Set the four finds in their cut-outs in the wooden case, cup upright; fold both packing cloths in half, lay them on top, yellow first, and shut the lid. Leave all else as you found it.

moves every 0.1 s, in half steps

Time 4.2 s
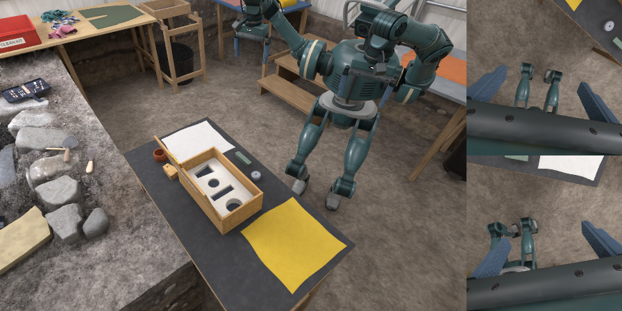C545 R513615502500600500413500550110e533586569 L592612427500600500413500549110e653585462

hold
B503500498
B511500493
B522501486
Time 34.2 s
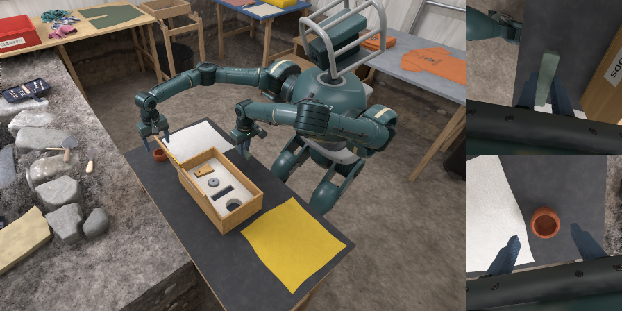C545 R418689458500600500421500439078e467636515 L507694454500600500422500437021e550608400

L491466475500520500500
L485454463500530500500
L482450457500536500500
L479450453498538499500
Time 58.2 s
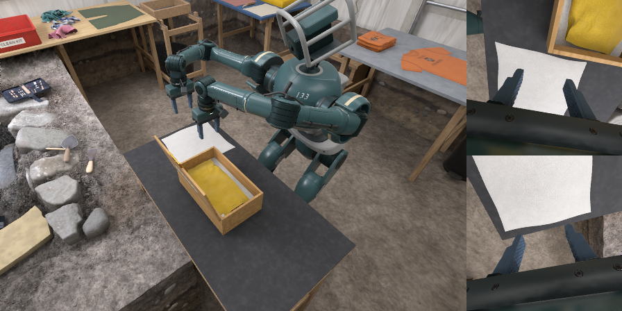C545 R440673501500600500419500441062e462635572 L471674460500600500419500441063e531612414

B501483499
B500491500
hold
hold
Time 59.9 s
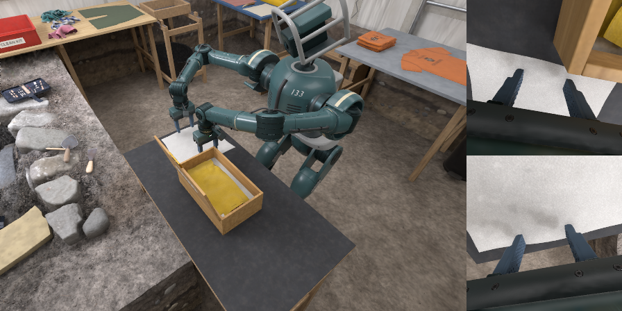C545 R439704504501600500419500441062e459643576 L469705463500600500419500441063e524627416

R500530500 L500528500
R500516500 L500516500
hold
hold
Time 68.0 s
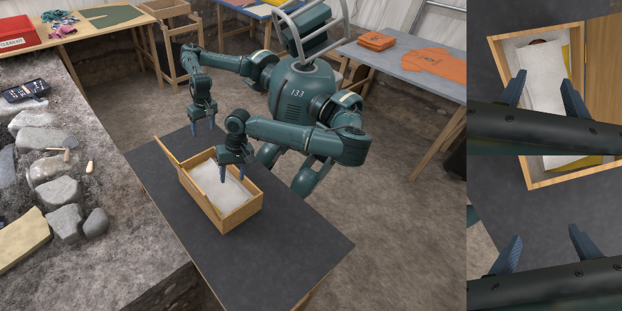C545 R465674466496600496421495439077e449627538 L494667395493599485404490476058e570613377

R464494601506500492500 L463456494488536496500e470476523
R470496584505500494500 L463456494487536495500
R478496560505500496500 L463456494487536495500
R488498532 L463458492488536498500
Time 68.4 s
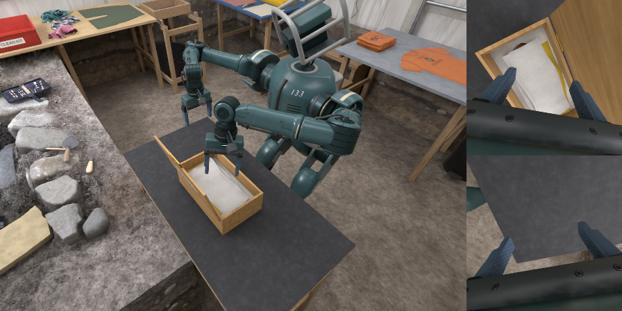C545 R459673482500600499421500439100e451630556 L486658394492597478400492503084e564608382

L463458492488536498500
L463456494488536498500
R500500500 L460456495487536500500
L461456493486536502500
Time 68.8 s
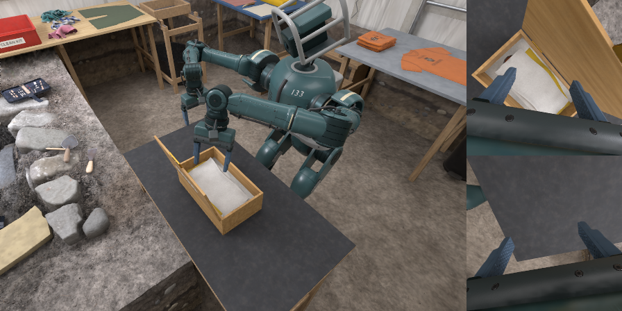C545 R459673483500600500421500439100e452630557 L479650392486595473404494527084e559605386

L461456493486536502500
L460456495486536502500
L459456497487536504500
L460456495487536504500
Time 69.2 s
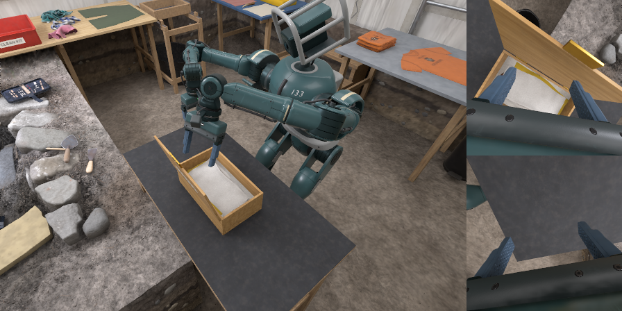C545 R459673483500600500421500439100e452630557 L469639391475592468417497555084e555603390

L460456495488536505500
L459454497488534505500
L459456497487534507500
L465464498490528506500
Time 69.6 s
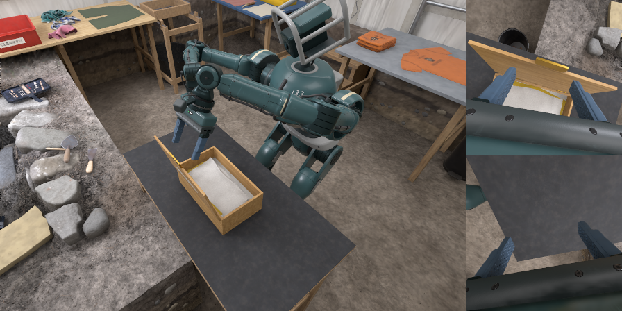C545 R459673483500600500421500439100e452630557 L461630390464588469434499575084e552602393

L476476499494520503500
L489488499496512503500
L498496499
hold
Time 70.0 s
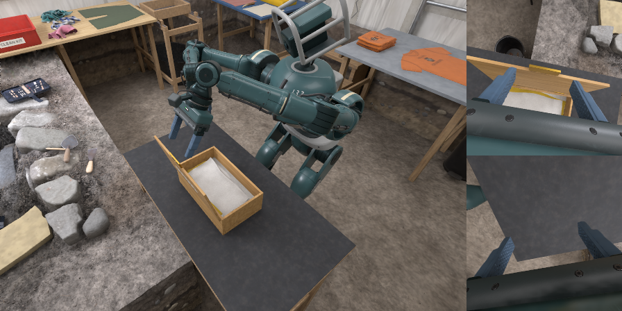C545 R459673483500600500421500439100e452630557 L458628390460587470439500580084e552601394

hold
L489520492
L479540484
L475550483
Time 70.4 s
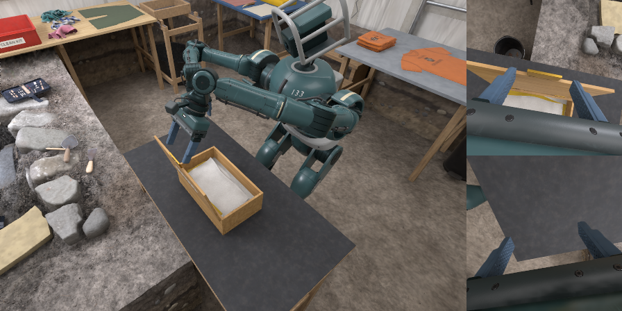C545 R459673483500600500421500439100e452630557 L456633388460587470439500579084e550604394

L479542484
L489526492
hold
hold
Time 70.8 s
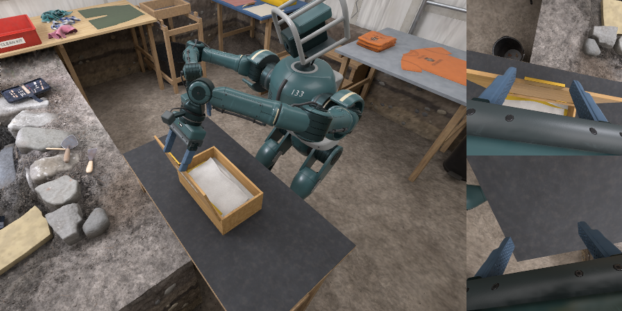C545 R459673483500600500421500439100e452630557 L453638387460587470439500579084e548607393

L500500500500500500472
hold
hold
hold
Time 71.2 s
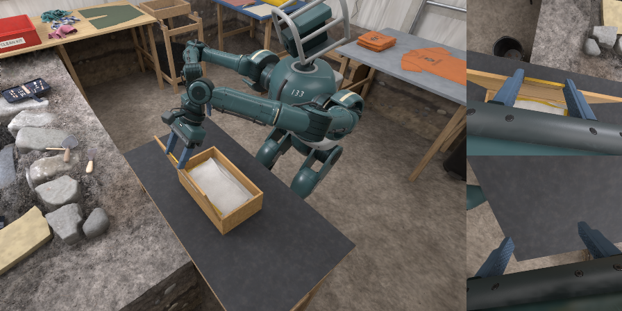C545 R459673483500600500421500439100e452630557 L453638387460587470439500579060e548607393

hold
L500500500500498500493
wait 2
L525494517501500498500
L550490537
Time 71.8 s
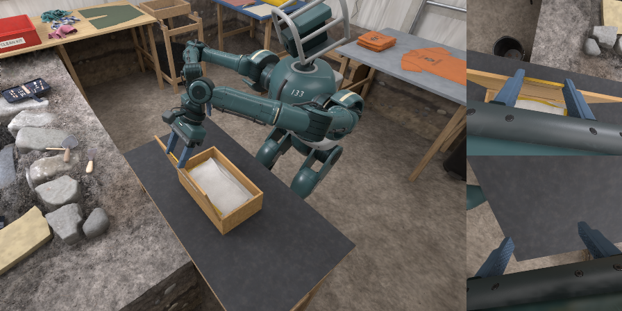C545 R459673483500600500421500439100e452630557 L455637388461587469439500579060e550606392

L571494555504500497504e552474478
L580502562505500496500
L584514564507500495500
L582526563
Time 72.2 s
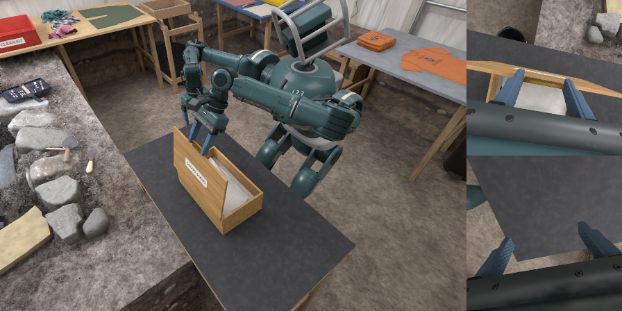C545 R459673483500600500421500439100e452630557 L471637400462588470439501579060e561601388

L579538561506500497500
L575548559506500497500
L571560555507500495500
L565568549507500495500e519510485
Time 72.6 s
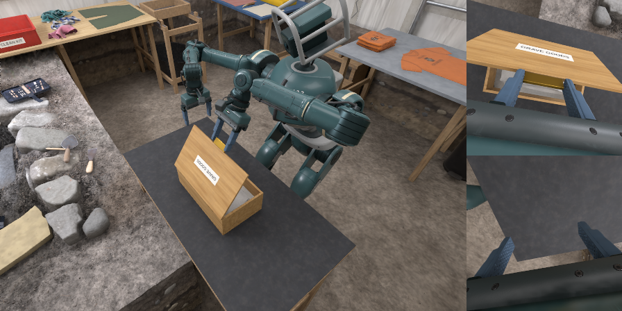C545 R459673483500600500421500439100e452630557 L487647413465590473439500579060e568602383

L557578543e511512488
L549586539505502496500e502518488
L540590532505502496500e493526487
L528588524506500497500e488530489
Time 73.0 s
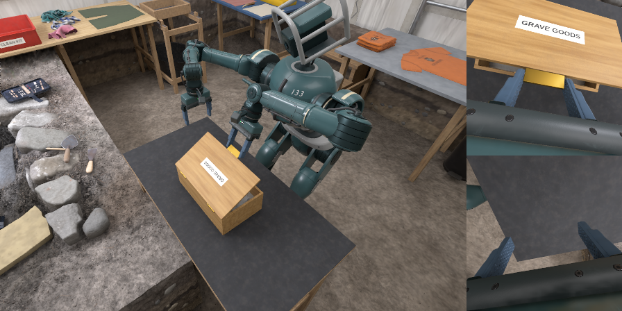C545 R459673483500600500421500439100e452630557 L499664422468591474439501579060e568605381

L517572515506500497500
L509554509
L503544506
L503542504503502499500
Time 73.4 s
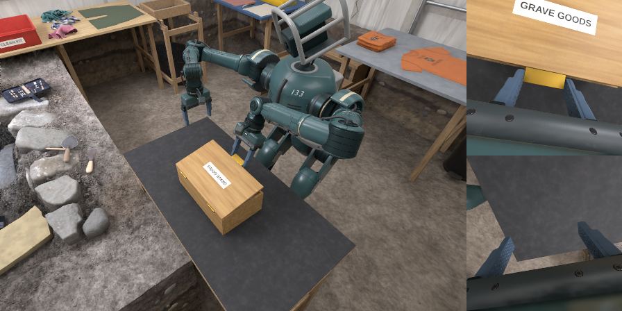C545 R459673483500600500421500439100e452630557 L502677424469592475438501579060e565610380

L501542503504502497500
L499538502505502498516
L497522501
L497508501
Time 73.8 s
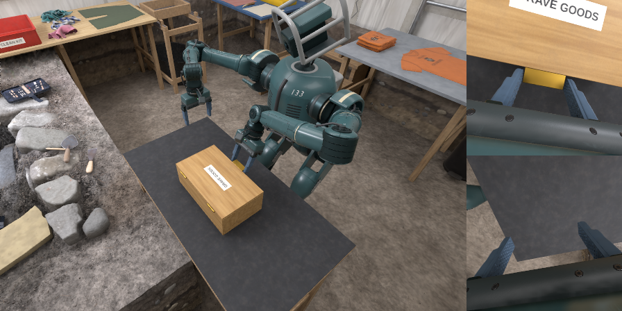C545 R459673483500600500421500439100e452630557 L502684424470593477439500579069e563614379

hold
L500500500500500500500
hold
hold
L508478502500500500524
